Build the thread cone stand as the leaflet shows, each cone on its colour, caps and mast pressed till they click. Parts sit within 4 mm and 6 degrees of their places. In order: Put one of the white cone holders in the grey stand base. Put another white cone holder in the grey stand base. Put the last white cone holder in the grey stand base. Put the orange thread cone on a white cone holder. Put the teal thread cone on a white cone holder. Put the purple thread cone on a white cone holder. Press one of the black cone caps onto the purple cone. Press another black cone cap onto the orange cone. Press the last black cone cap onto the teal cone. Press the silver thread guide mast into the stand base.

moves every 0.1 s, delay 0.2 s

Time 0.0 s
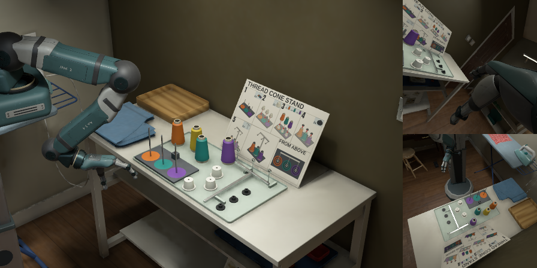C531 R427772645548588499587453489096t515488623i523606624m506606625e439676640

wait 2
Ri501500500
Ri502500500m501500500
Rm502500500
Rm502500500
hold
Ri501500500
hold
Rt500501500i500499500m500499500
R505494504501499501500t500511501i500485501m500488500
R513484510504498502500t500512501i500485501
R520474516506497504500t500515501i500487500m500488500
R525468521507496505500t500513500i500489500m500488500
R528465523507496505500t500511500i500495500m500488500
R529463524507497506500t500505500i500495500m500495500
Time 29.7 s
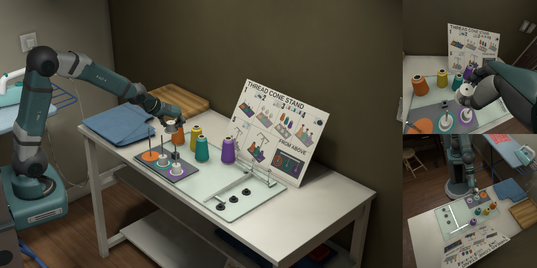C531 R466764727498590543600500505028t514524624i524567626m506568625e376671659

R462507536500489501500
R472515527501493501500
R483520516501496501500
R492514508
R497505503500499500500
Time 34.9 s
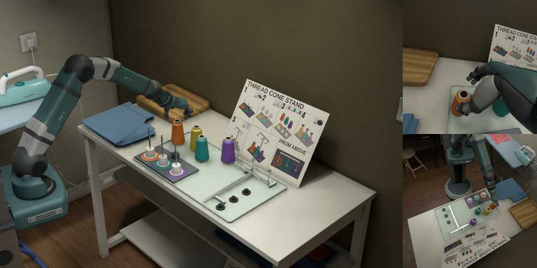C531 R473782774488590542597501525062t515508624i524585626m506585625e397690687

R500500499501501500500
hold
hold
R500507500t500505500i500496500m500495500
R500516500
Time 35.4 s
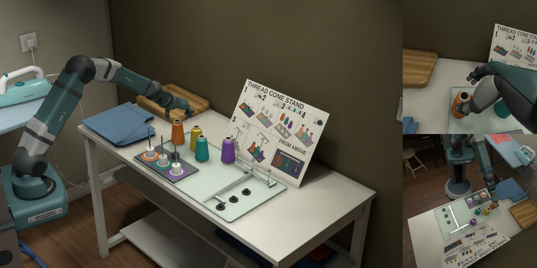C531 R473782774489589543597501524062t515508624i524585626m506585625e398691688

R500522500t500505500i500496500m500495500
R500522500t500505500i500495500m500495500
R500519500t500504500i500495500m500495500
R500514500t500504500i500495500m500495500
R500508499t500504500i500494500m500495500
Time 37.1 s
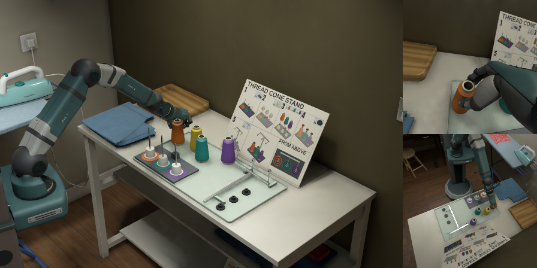C531 R473792774489589543597501524037t515519624i524571626m507571625e401695691

R500449500
R498448498
R493450492
R486453485
R477462477
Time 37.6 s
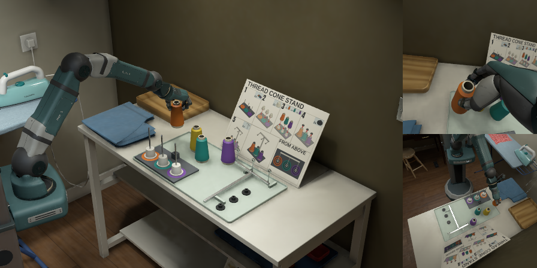C531 R473769774489589543597500524037t515519624i524571626m507571626e394687684

R470471471
R466481467
R464488464
R464496464
R466503467t503527492
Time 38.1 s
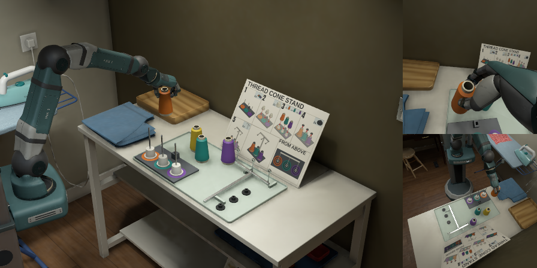C531 R460751761489589544597500524037t515519624i524571626m507571626e380674670

R476512477
R486518487
R495514495
R498506499
hold
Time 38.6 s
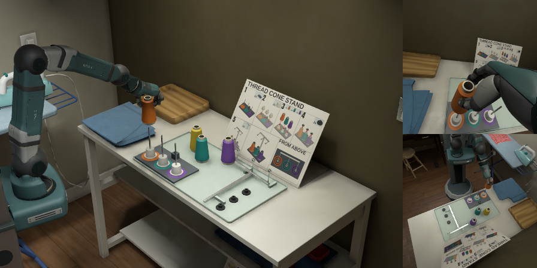C531 R447753747490589544597500524037t515520624i524571626m507571626e368669658

R500500500
hold
R500502500498498499500
R500504500497497499500
R500505500498498499500
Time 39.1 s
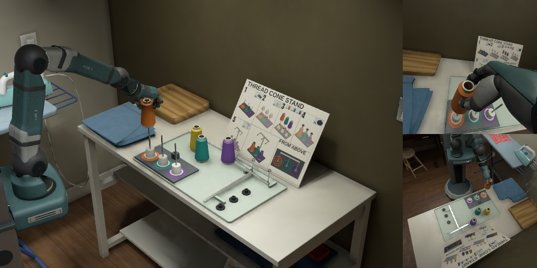C531 R446755746489590543597500524037t515520624i524571626m507571626e368669658

R500506500
R500510500
R500516500
R500525500
R500533500
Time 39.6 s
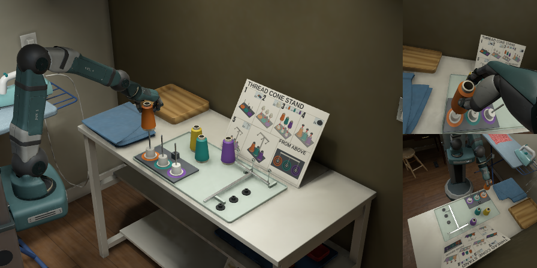C531 R446760746489591541596500527037t515520624i524571626m507571626e370670660

R500540500
R500543500
R500541499
R500537499
R500528499
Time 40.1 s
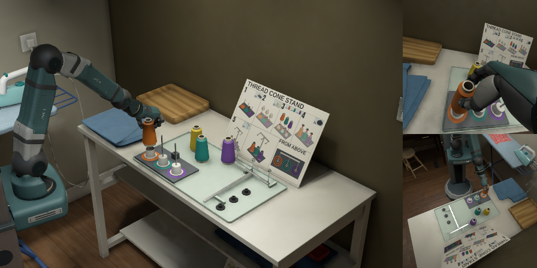C531 R446777746489591540596500527037t515520624i524571626m507571626e377673667

R500519500t504527493m499486495
R500510500
hold
hold
hold
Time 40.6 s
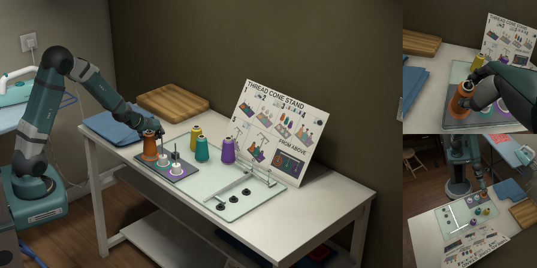C531 R446790746489591541596500527037t516519624i524571626m506571625e384677674

Rt501521496i499489498m500490497
Rt500507499i500496499m500497499
Rt500499500i500501500m500501500
Rt500497500i500503500m500503500
Rt500496500i500505500m500505500
Rt500488499i499515499m500515499
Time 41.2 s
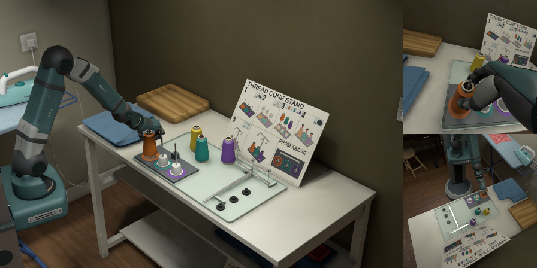C531 R446790746489591541596500527038t516518625i524571626m506571625e384677674

Rt499491500i500512500m500512500
Rt499495500
Ri500501500m500501500
hold
hold
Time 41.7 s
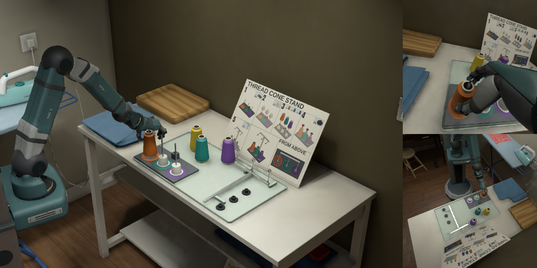C531 R446790746489591541596500527063t515508624i524585625m506585625e384677674

hold
R500497500
R500487500
R500475499
R502461499
R507455499500501500500
R524468498500504500500
R542487496500507500500
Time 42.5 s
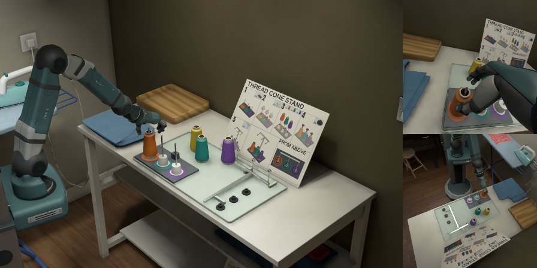C531 R446783746489591541596500527062t515508624i524585625m506585625e379674669

R552503495500508501500
R553510494501509500500
R554513493501509500500
R555515493501508500500
R554515492501507499500
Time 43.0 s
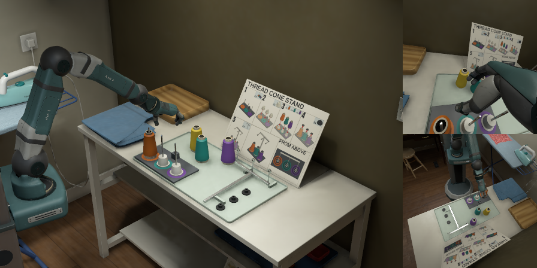C531 R466774744493590542599501515062t515508624i524585625m506585625e386676670

R551513492501507499500
R543511493501506499500
R533509495501504499500
R519505496
R507501498
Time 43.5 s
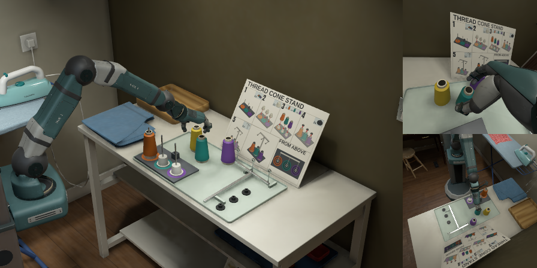C531 R493781742498590544600501503062t515508624i524585625m506585625e402687675

hold
hold
R500508499t500505500i500495500m500495500
R500516499
R500522500t500505500i500495500m500495500
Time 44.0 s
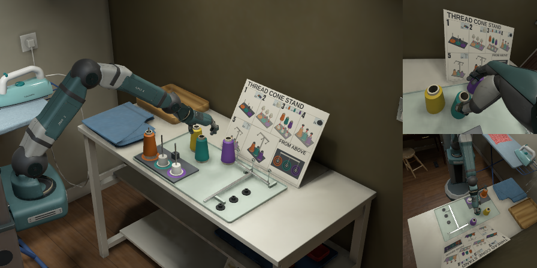C531 R498782741500590544600500501062t515508624i524585625m506585625e405689676

R500522500t500504500i500495500m500495500
R500519500t500504500i500495500m500495500
R500514500t500504500i500495500m500495500
R500508500t500504500i500495500m500495500
Rt500504500i500495500m500495500
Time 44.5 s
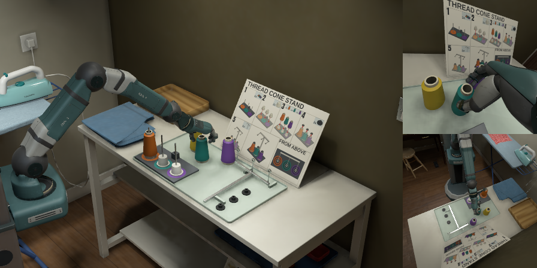C531 R498791741500590544600500501050t516514624i524578625m506578625e409693678

Rt499504500i500495500m500495500
Rt499500500i500499500m500499500
Rt500510498i500496499m500496498
Rt501520496i499492498m500492497
Rt502527493i499488497m500488496
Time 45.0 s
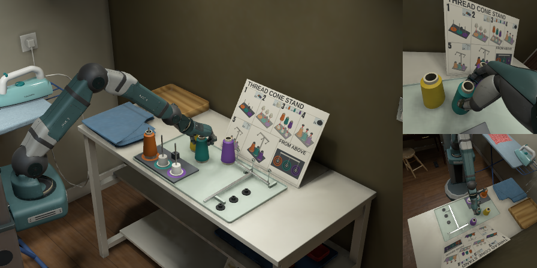C531 R498794741500590544600500501041t515517625i524572626m506573626e409694678

hold
R500498500t502526493i498486497m499486496
R500489500
R500477500
R500464499
R500455499
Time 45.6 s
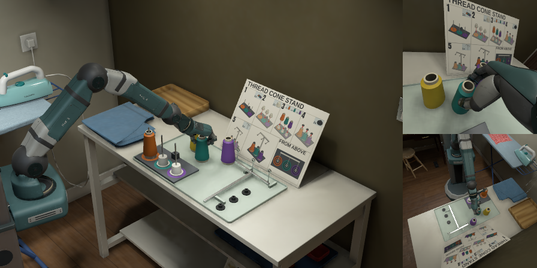C531 R498792741500590544600500501037t515520624i524571625m506572625e409693678

R499449500
R497447499
R489449497
R479453495
R468462492500498500500
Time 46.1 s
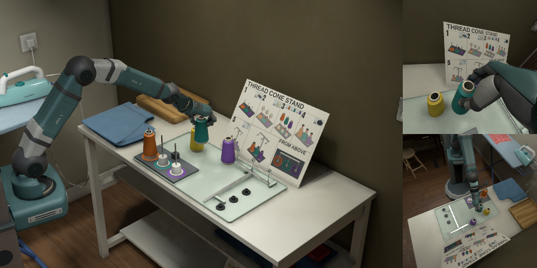C531 R497769740500590544600500501037t515519624i523571625m505571625e400685673

R459472490
R453482488500497501500
R450488488500497501500
R450496488500496501500
R453503489499496500500
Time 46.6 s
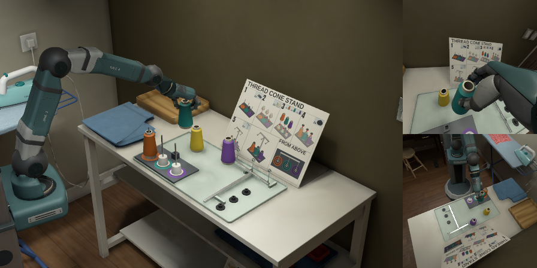C531 R480751736499589545600500504037t515519624i523571625m505571625e382673663

R466512492
R481518496500498501500
R492514500
R497506501
hold
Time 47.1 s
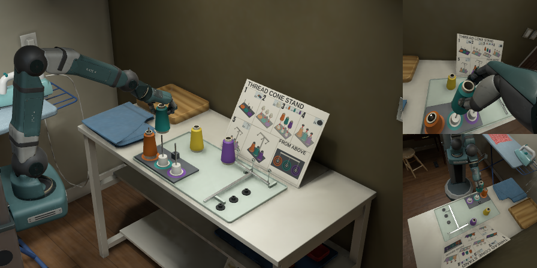C531 R460753730497590544600499508037t515519624i523571625m505571625e369669656

hold
R501501501499499500500
R500505501499498499500
R500512500
R500519500
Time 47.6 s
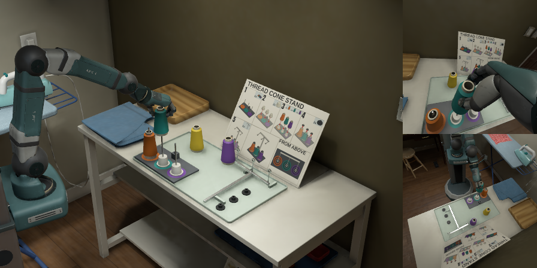C531 R459756731496590544600500509037t515519624i523571625m505571625e369669656

R500527500
R500534500
R500540500
R500544499
R500542499
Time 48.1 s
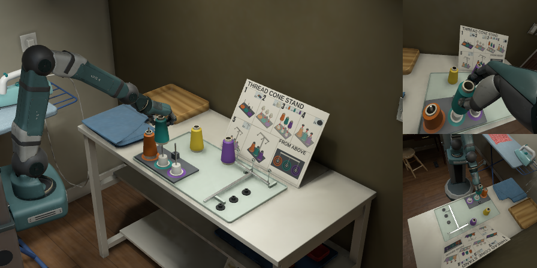C531 R459765731496590543599499511037t515519624i523571625m505571625e374671660

R500537499
R500527500
R500519499
R500510499
hold
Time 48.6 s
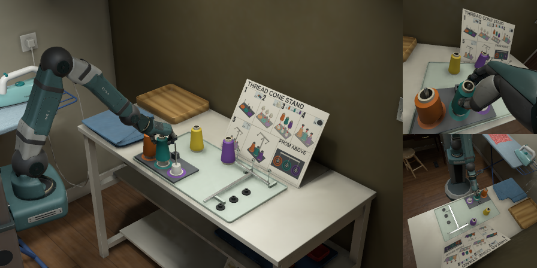C531 R459787731496590543599499511037t515519624i523571625m505571625e386676668

hold
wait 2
Rt501520496i499490498m501490497
Rt500507499i500496499m500497499
Rt500499500i500501500m500501500
Rt500497500i500503500m499503500
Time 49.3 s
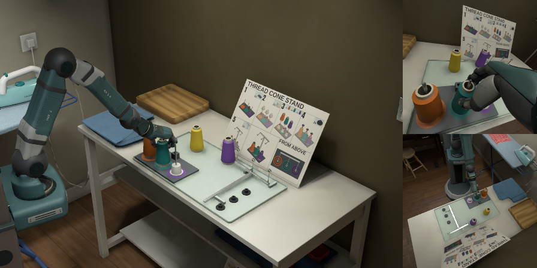C531 R459790731496590543599499511037t515519624i524571625m506571625e387677669

Rt500496500i500505500m500505500
Rt500488500i500515500m500514500
Rt500491500i500512500m501511500
Rt500495500i500507500
hold
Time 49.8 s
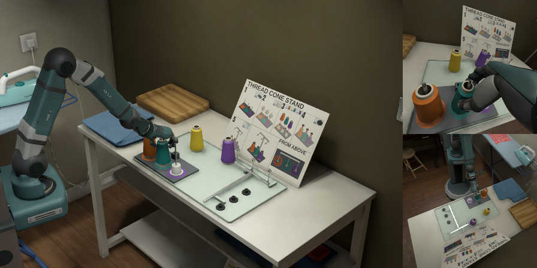C531 R459790731496590543599499511050t515513624i524578626m506578625e387677669

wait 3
R500497500
R500487500
R501474500
R504461500
R510454501500501500500
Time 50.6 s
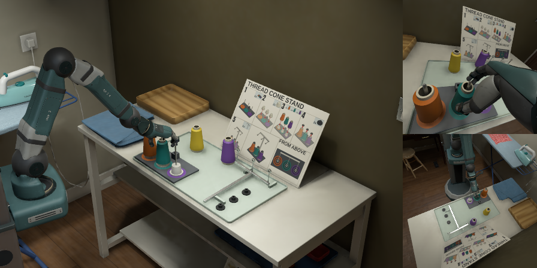C531 R459788731496590543599499511063t515508624i524585626m506586625e386676668

R526461502500503500500
R541475503500505500500
R551494505501505500500
R554507504501506500500
R555514504501506500500
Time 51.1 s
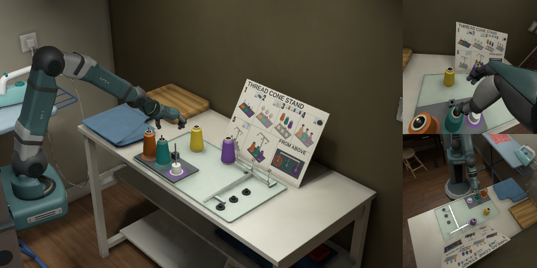C531 R467770731497590543600499508063t515508624i524585626m506586625e382673664

R556516503501505500500
R555516503501505500500
R555516503501505499500
R554515503501504499500
R552515502501504499500
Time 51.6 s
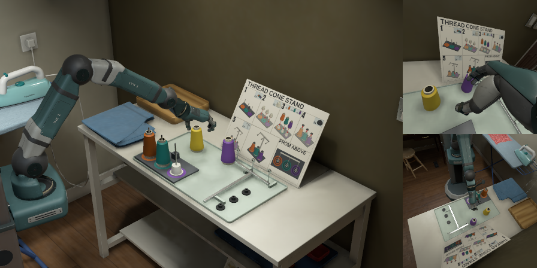C531 R495774734501590544600500498063t515508624i524585626m506586625e401685672

R544513502501504499500
R533510501
R518505500
R506502499501501500500
R501500499
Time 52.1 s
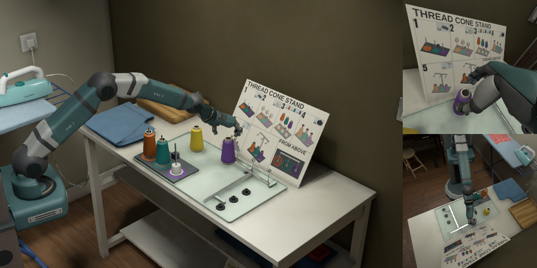C531 R522781736504589545600500491062t515508624i524585626m506586625e418702676

hold
R501502500t500506500i500496500m500495500
R500508500
R500515500t500506500i500496500m500495500
R500521500t500504500i500495500m500495500
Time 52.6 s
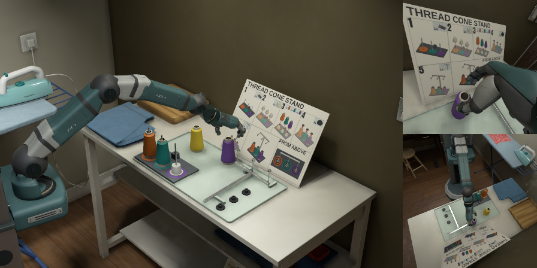C531 R524782736504589546599500490061t515509624i524585626m506585625e419703677

R500522500t500504500i500495500m500495500
R500520500t500504500i500495500m500495500
R500514500t500504500i500494500m500495500
R500508499t500504500i500494500m500495500
Rt500499500i500494500m500495500
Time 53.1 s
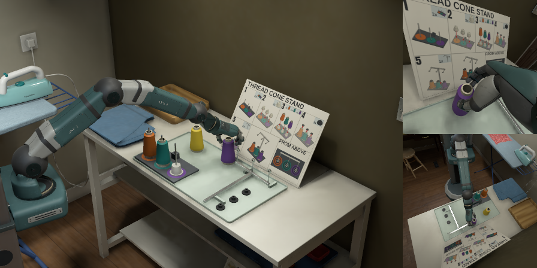C531 R524792736504589546599500490045t515517625i524577626m506576625e421707678

R500501500i500494500m500500499
R500501500t500506499i500497499m500498499
Rt501518497i499494498m500494498
Rt502528494i498490497m500489497
Rt502527493i498487497m500488496
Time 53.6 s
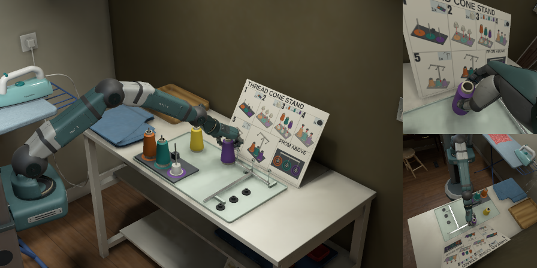C531 R524794736504589546599500490040t516516625i524570626m506572625e422708678

Rt501527493i498486497m499487496
R500498500
R500489500
R500476500
R500462500
